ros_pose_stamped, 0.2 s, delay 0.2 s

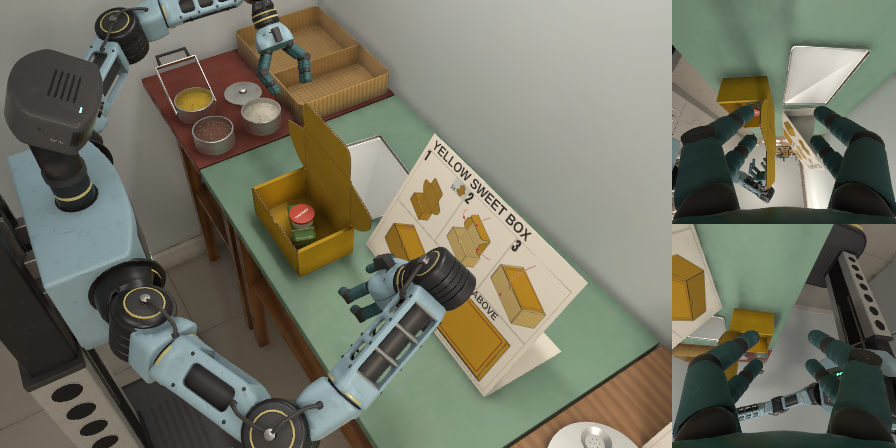R 419 -311 214, -18 62 -76, -96 -28 0, 50, tips 19 -33 131, 19 33 131, -19 33 131, -19 -33 131. L 560 265 219, 5 -62 -78, 100 0 6, 61, tips 19 39 131, 19 -39 131, -19 -39 131, -19 39 131. Base. Camera 93 -803 1065, 32 57 -76, 88 -48 0
right_pose: {position: {x: 0.4190, y: -0.3106, z: 0.2141}, orientation: {x: -0.751, y: 0.565, z: 0.274, w: 0.206}}
right_gripper: {position: 0.0497}
right_thumb: {thumb_x: 0.0186, thumb_y: -0.0331, thumb_z: 0.1307}
right_index: {index_x: 0.0186, index_y: 0.0329, index_z: 0.1307}
right_middle: {middle_x: -0.0186, middle_y: 0.0328, middle_z: 0.1307}
right_ring: {ring_x: -0.0186, ring_y: -0.0329, ring_z: 0.1307}
left_pose: {position: {x: 0.5595, y: 0.2650, z: 0.2190}, orientation: {x: 0.674, y: 0.662, z: -0.211, w: 0.251}}
left_gripper: {position: 0.0612}
left_thumb: {thumb_x: 0.0190, thumb_y: 0.0386, thumb_z: 0.1308}
left_index: {index_x: 0.0186, index_y: -0.0388, index_z: 0.1309}
left_middle: {middle_x: -0.0186, middle_y: -0.0394, middle_z: 0.1314}
left_ring: {ring_x: -0.0186, ring_y: 0.0392, ring_z: 0.1312}
base: {forward: 0.0000, left: 0.0000, turn_left: 0.000}

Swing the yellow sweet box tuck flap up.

right_pose: {position: {x: 0.4204, y: -0.3110, z: 0.2134}, orientation: {x: -0.751, y: 0.565, z: 0.274, w: 0.206}}
right_gripper: {position: 0.0501}
right_thumb: {thumb_x: 0.0186, thumb_y: -0.0331, thumb_z: 0.1305}
right_index: {index_x: 0.0186, index_y: 0.0332, index_z: 0.1307}
right_middle: {middle_x: -0.0186, middle_y: 0.0332, middle_z: 0.1307}
right_ring: {ring_x: -0.0186, ring_y: -0.0332, ring_z: 0.1307}
left_pose: {position: {x: 0.5608, y: 0.2641, z: 0.2181}, orientation: {x: 0.674, y: 0.662, z: -0.211, w: 0.251}}
left_gripper: {position: 0.0615}
left_thumb: {thumb_x: 0.0190, thumb_y: 0.0392, thumb_z: 0.1307}
left_index: {index_x: 0.0186, index_y: -0.0396, index_z: 0.1309}
left_middle: {middle_x: -0.0186, middle_y: -0.0399, middle_z: 0.1314}
left_ring: {ring_x: -0.0186, ring_y: 0.0398, ring_z: 0.1312}
base: {forward: -0.0370, left: -0.0038, turn_left: 0.041}
